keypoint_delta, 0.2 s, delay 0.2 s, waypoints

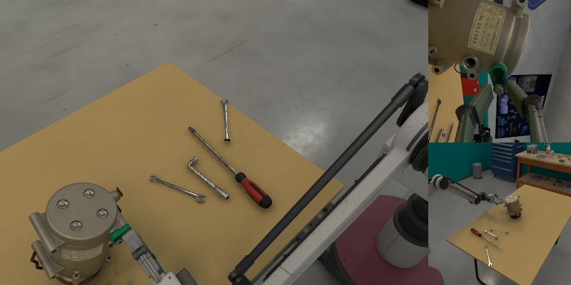R -148 654 324, -62 -14 77, -7 -97 -23, 22. Camera 1580, 1 76 65, 100 -1 0

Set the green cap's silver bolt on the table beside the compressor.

R500500501500486496502514502
